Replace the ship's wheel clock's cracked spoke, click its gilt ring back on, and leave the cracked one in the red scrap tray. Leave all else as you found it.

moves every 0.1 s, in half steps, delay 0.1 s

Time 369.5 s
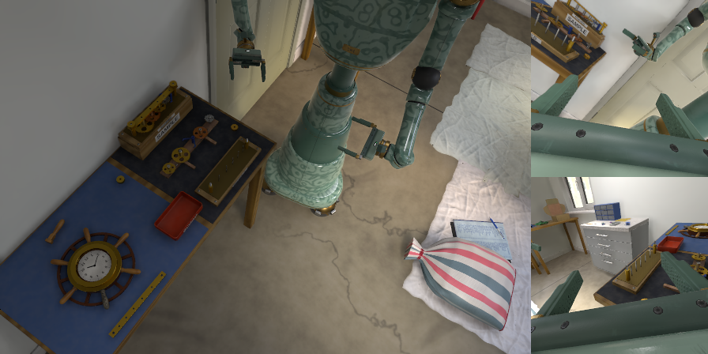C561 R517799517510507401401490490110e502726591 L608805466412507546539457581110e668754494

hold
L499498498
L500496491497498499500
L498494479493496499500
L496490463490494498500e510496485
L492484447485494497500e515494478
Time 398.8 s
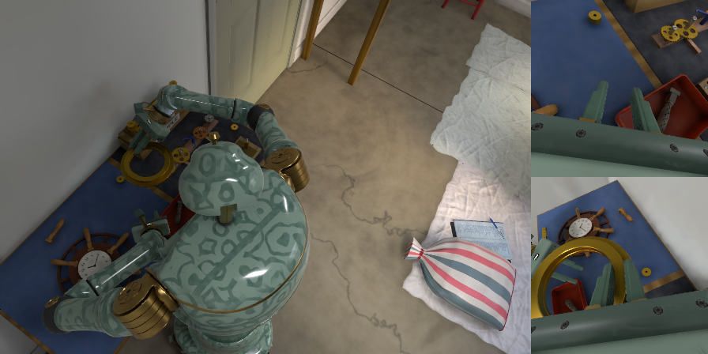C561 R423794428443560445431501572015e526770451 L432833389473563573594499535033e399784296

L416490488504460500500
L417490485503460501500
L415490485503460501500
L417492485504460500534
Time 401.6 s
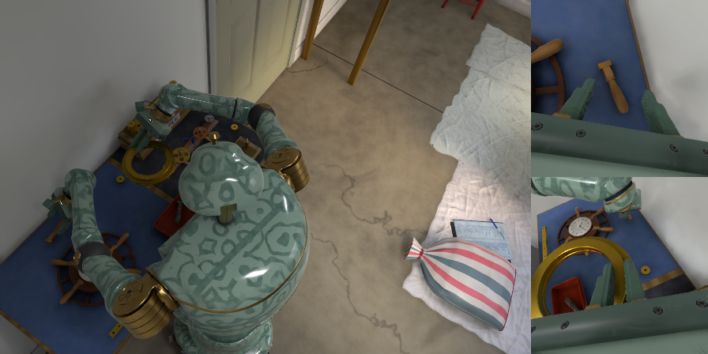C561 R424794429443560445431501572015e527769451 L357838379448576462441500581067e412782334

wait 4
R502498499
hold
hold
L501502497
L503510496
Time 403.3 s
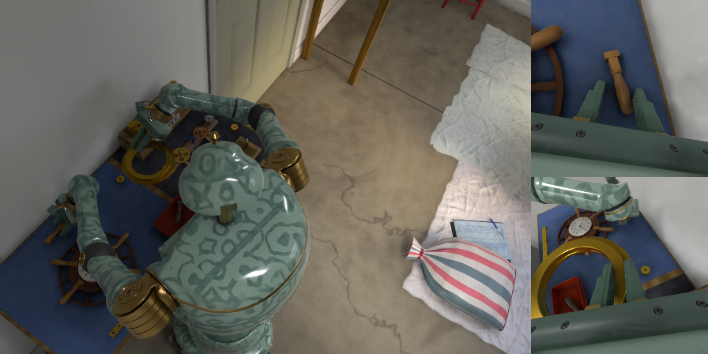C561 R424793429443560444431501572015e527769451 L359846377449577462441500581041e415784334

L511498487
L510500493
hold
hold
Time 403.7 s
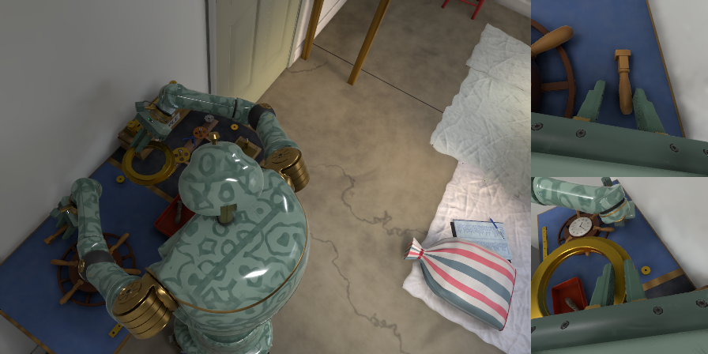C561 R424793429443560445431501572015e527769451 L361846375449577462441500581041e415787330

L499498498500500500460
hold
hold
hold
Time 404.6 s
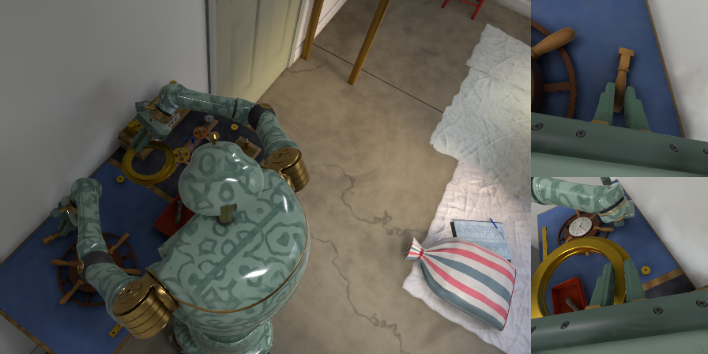C561 R424793429443560445431501572015e527769451 L361845375449577462441500581015e414787329

L506458490499510503500
L509466484499518503500
L515478476499528503500
L519486472499534503500
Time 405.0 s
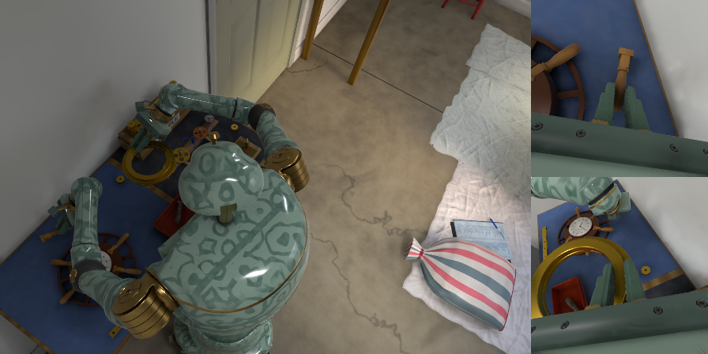C561 R424793429443560444431501572015e527769451 L362837373444576467447499585015e410788321

R497504495 L522490470500536504500
R492512489 L522492470500536504500e487508421
R483528477500498500500 L522492470500538504500
R474544464 L522490470500538504500
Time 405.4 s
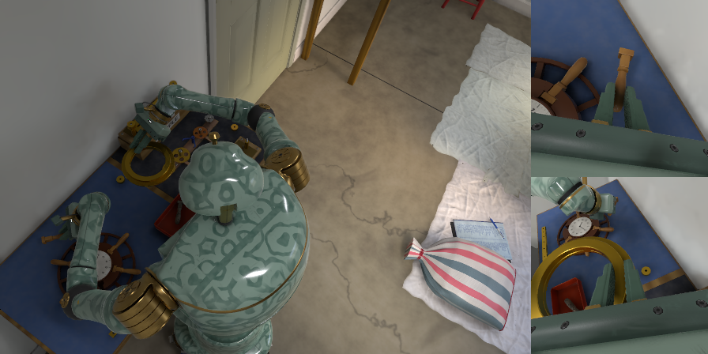C561 R423795428443560444431501572015e526770450 L367834367435574483472497596015e407791304

R466558453500496500500 L522490470498536505500
R459566445500496500500 L522490470498536505500
R456570444500496500500 L523492472500538504500
R457568446501496502500 L523490472500538504500e496484425
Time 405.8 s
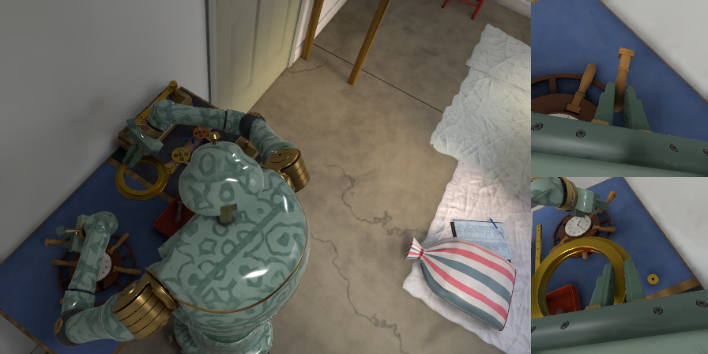C561 R416806418445560443429501570015e519776445 L371832361430571501499498600015e406791288

R462562450501496502500 L525490471500538504500e494476426
R468550458500496500500 L523492472499536503500
R480534472 L526490472500536504500
R490520485 L525490471500538504500
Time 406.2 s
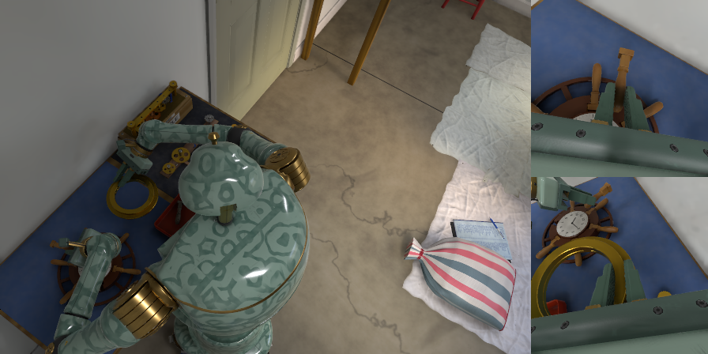C561 R408820408446560440426501567015e510782436 L377830355431569521527498596015e406787272

L528492467499538503500
R499500498 L534496461498536501500
L540500451497536499500
L547502443495536496500
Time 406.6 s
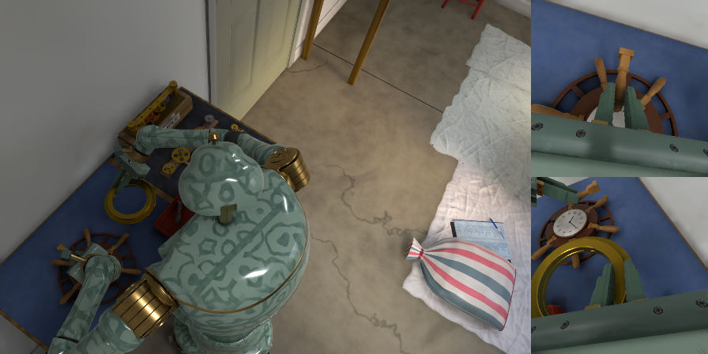C561 R406822406447560441426501567015e508783434 L383828348437568539552500585015e406778257

L550504437494538494500
L553508433494538494500
L554508432494536494500
L554508432494536494500
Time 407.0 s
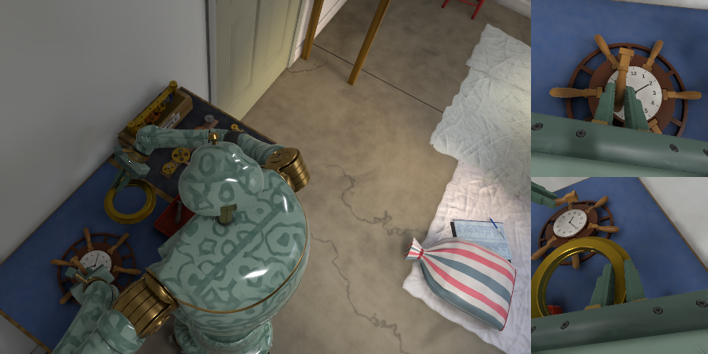C561 R406822406447560441426501567015e508783434 L393829335452571551574501567015e406760243

L552510436493534495500
L547514443493530495500
L532520458495522496500
L520526473498514496500
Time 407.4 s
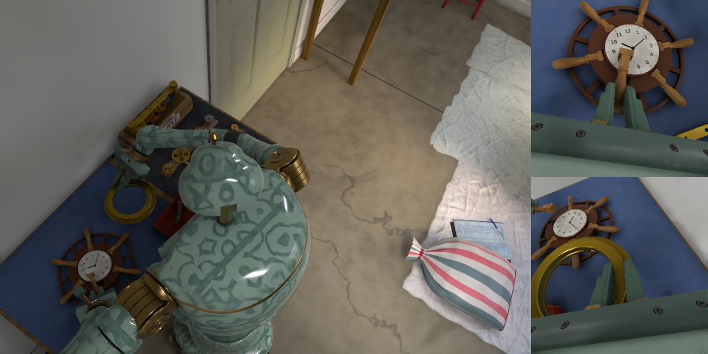C561 R406822406447560441426501567015e508783434 L404832322468575558588501547015e405743238

L509520488499506498500
L504514495
hold
L500502500500500500500
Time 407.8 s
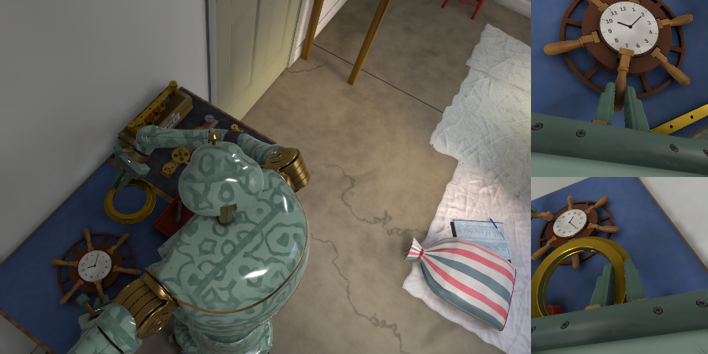C561 R406822406447560441426501567015e508783434 L407836318473576559591500541015e405743237

hold
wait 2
L498500501498502501500
L499504503
L501508502
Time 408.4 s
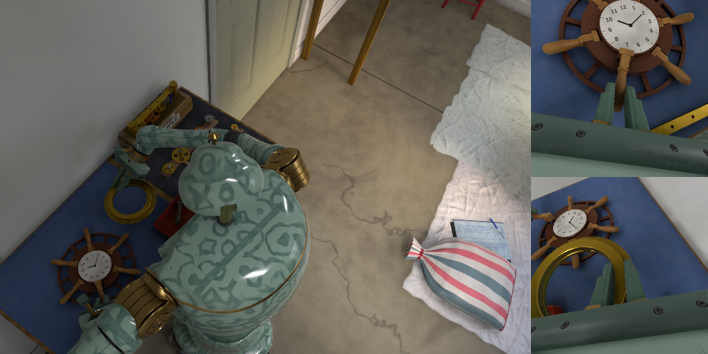C561 R406822406447560441426501567015e508783434 L407837318473577559591500541015e405743237

L501512502498500501500
L500514500
L500514500
L502516499
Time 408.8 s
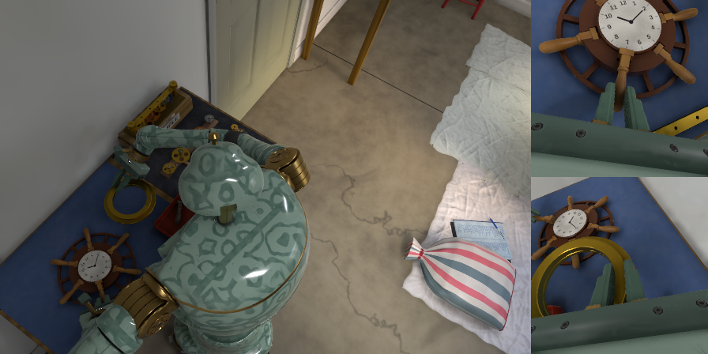C561 R406822406447560441426501567015e508783434 L407839319473577558591501540015e406746237

L502516499
L502516499
L500512500
L500508500
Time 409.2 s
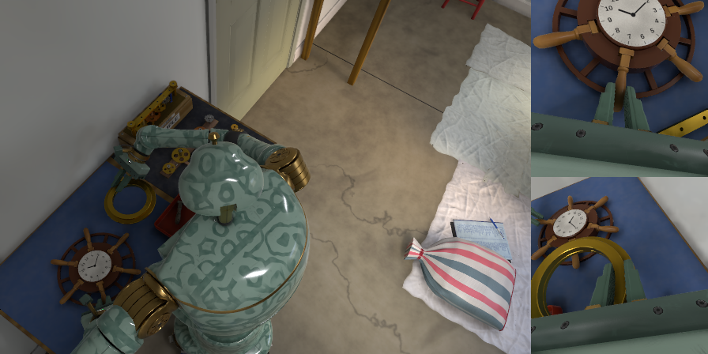C561 R406822406447560441426501567015e508783434 L407843319473577558591501541015e406749238

hold
hold
L502500499
hold
hold
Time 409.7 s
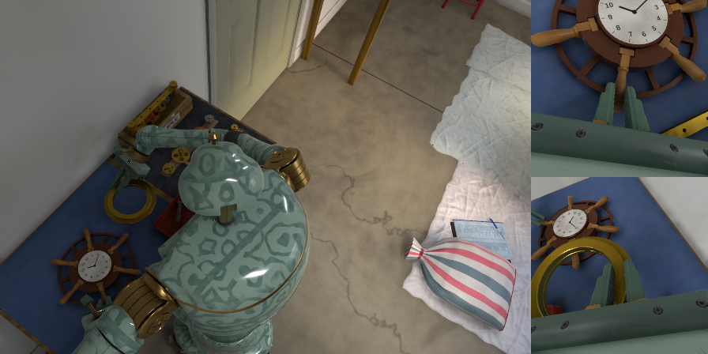C561 R406822406447560441426501567015e508783434 L407844319473577558591501541015e407750238

hold
R497500490 L502500499500500500514
R490500478500502500500
R481504456500506500500
R471506434502508499500 L500496500
R464508415502510499500 L500484500
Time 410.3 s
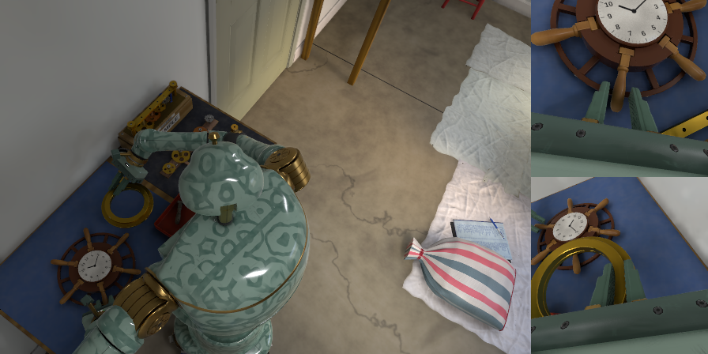C561 R404823401445560442427501569015e506784432 L407844319473577558591501541029e407750238

R459508406501512502500 L499472503500502500472
R458510400501512502500 L499454512505504502500
R459512402500512500500 L499440523510508502500
R461514405500512500500 L497434540516514505500
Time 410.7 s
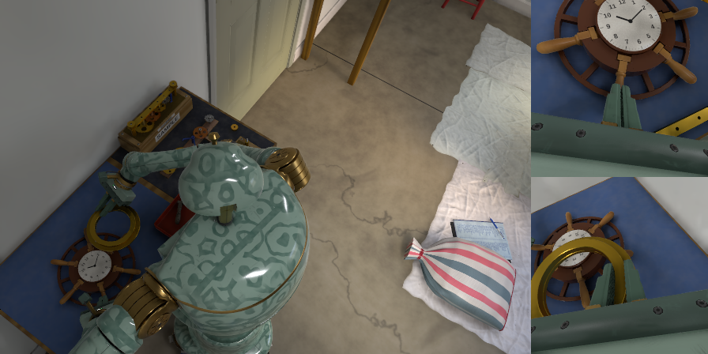C561 R395825381441560447433500574015e499786424 L407838320474576559592501539000e406746237

R463516413502508499500 L495438555522518507500
R467520422502506499500 L498458551521516505500
R474524435 L499480537515512503500
R482526453 L500496521511508503500
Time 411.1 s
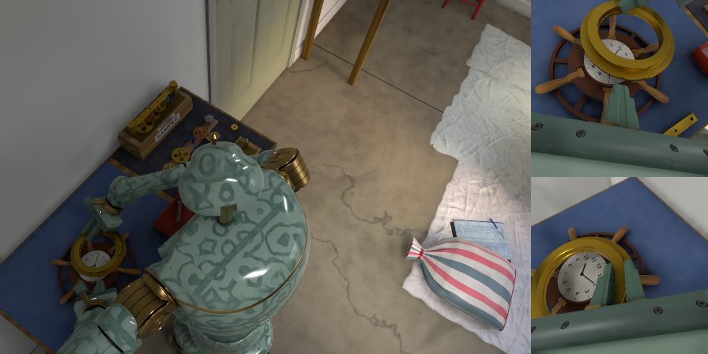C561 R387828362438561451438500578015e491787410 L406826329478567571596500529000e404741238

R489524472 L500504509
R495518487
R500510496
hold
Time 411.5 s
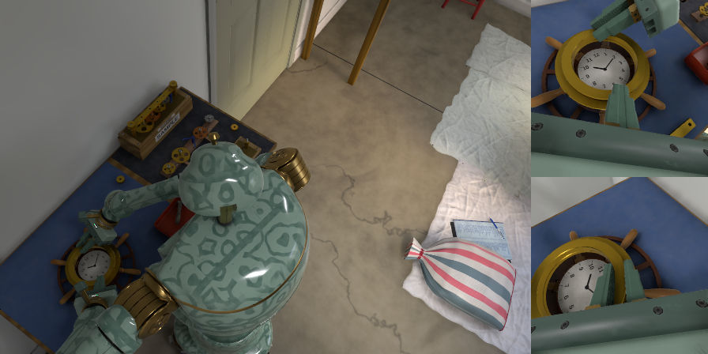C561 R384833355437561451438499579015e487788403 L406826332480563575597500526000e405743238

hold
R500500500
hold
hold
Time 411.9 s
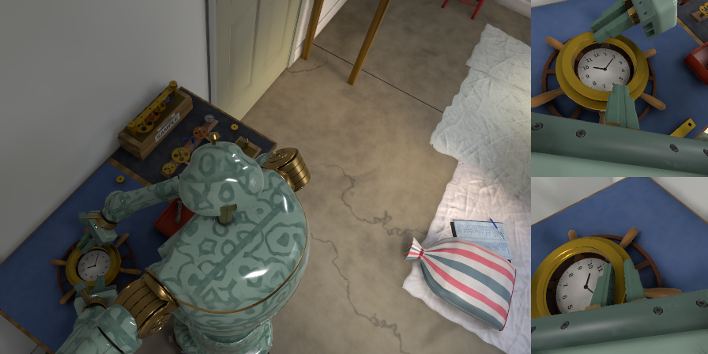C561 R384834355438561451438499579015e487788402 L406826332480563575597500526000e405743238

R501500502 L499504503
R501504502 L497510506
R501508502501500502500 L494518510
R500512500 L492524511
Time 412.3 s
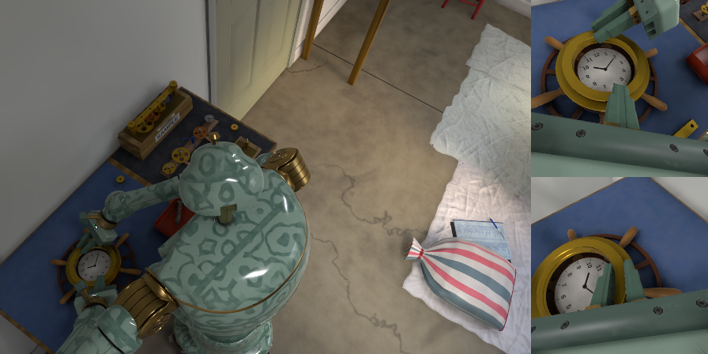C561 R384834355437561451438499579015e487788402 L405827333480563575597500526000e405745238

R501514502 L495528507
R500514500 L499526503
R501514502 L500524500
R500514500 L500522500
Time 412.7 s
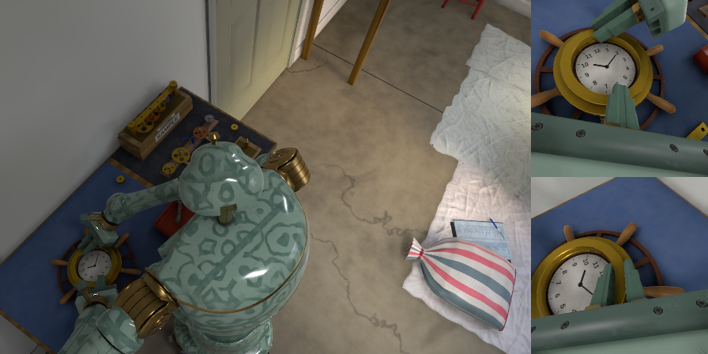C561 R384838355437561451438499578015e487788401 L404833334480563575597500526000e406751239

R500514500 L502520499
R501516502 L502518499
R501518502 L499520498
R501520502 L498522496
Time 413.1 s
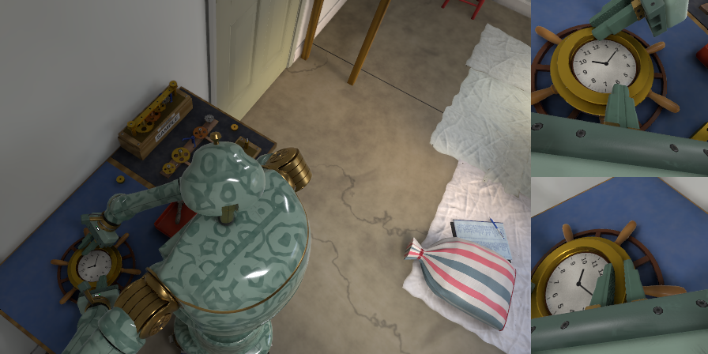C561 R384839355437560451438499579015e487788399 L405836335480562576597501526000e407754239

hold
R500518500 L497518495
R500514500 L497508495
R500508500 L497496495
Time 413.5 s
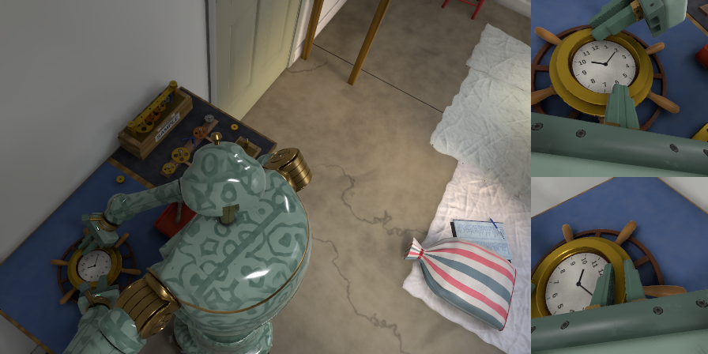C561 R384839355437560451438499579015e487788399 L405836335480561576597501526000e407755239

R501502502 L496480497
R503498501 L497464499
R502494499 L499456498
R500490500 L500454500
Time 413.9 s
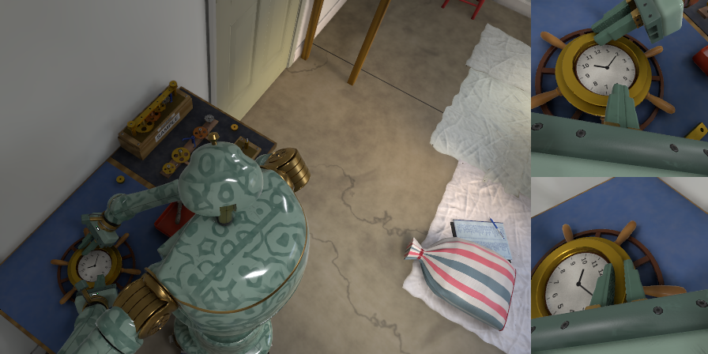C561 R384839355437560451438499579015e488789400 L404831334480563575597500526000e406750239

L500464500
R502492499 L500480500
R502494499 L503490501
hold
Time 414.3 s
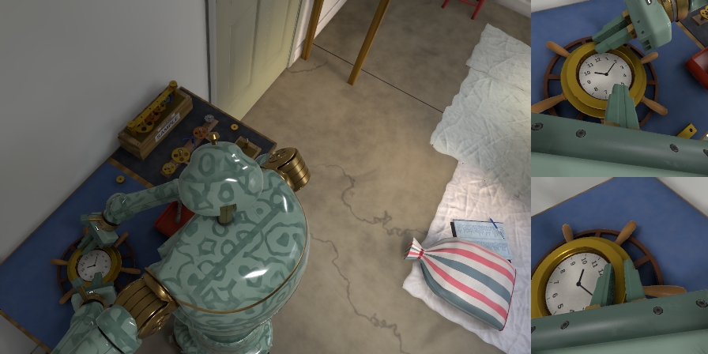C561 R384838355437561452438498578015e487788400 L404824334480563575597500526000e404744238

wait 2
L500500500
hold
R502498499
R502500499
R503502501
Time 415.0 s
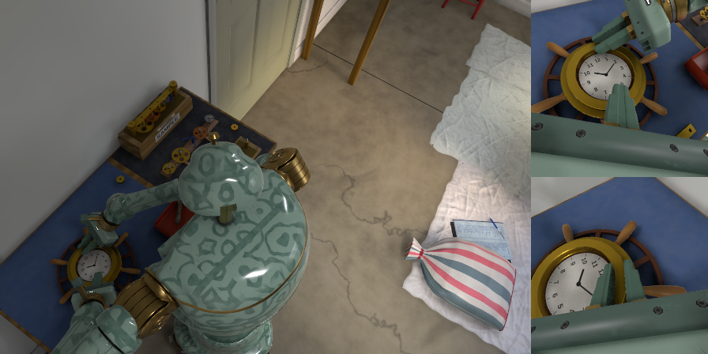C561 R384838355437561452438498579015e487788400 L404824335480563575597500526000e404743238

R503504501
R503504501497500499513
hold
R502500499
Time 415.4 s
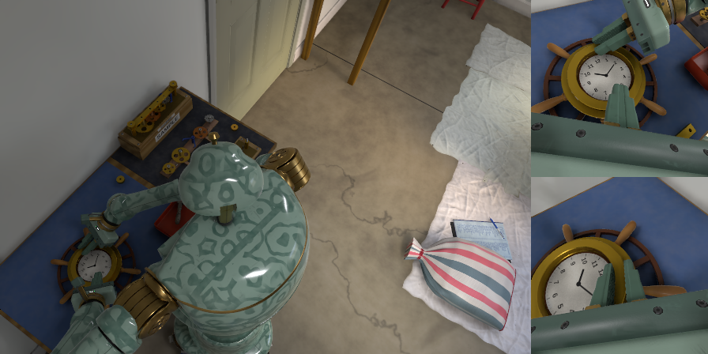C561 R384838355437560451438499579018e488789400 L404824335480563575597500526000e404743238

hold
R500494500 L498498496500498500540
R500484500 L492492493500496500540
R508466507501496502540 L483484484500494500540
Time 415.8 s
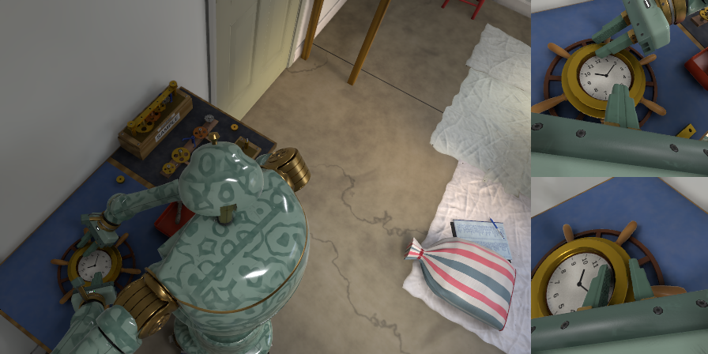C561 R384838355437561451438499578028e487788400 L404824334480563575596500526010e404743238

R518444517501490502540 L473476476500490500530
R530426531500480500540 L465470469500486500500
R544420544499470498512e517474577 L462468468500486500500
R547430545500470500500 L461468469500486500500
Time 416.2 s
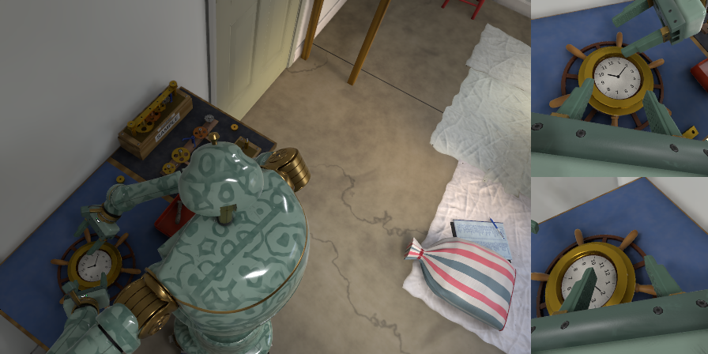C561 R388827359440560447433498574068e490787409 L399819329475563573594500533070e404734238

R537448535500476500500 L462468468500484500500
R521470518500484500500 L467472472500486500500
R508488507 L477482478500492500500
R503498501 L487490489501496502500e507488496
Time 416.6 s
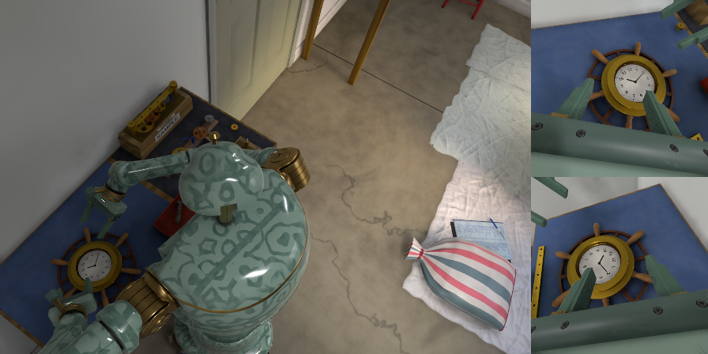C561 R395816367450561438421498561070e493783420 L391813323467563570590499543070e404722239

Le504498495
L500498500
hold
hold
